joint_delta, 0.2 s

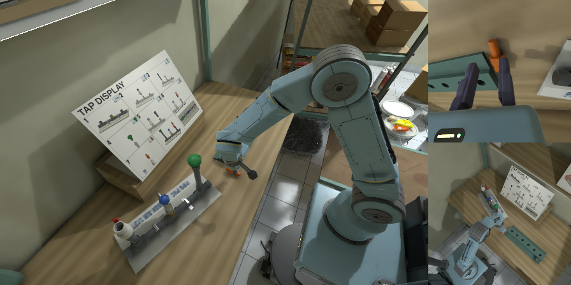R joints 0 30 11 117 -34 49 20, 484 29 67, -9 -17 -98, 12 98 -18, 30. Torso joints 509. Camera 337 430 723, 33 -56 -76, -88 -47 -4

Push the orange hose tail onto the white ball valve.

R496519491506499472520500
